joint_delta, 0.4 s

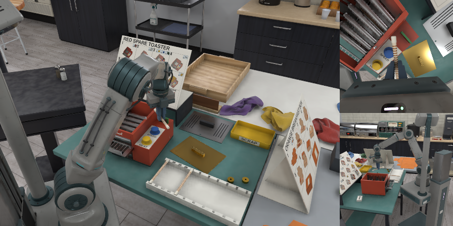R joints 0 29 52 101 -26 62 -34, 442 302 195, 0 0 -100, 100 7 0, 9. Torso joints 440. Base. Camera 136 -634 913, 28 77 -58, 94 -35 0

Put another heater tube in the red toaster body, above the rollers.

R418557540406452571408497 B500500500
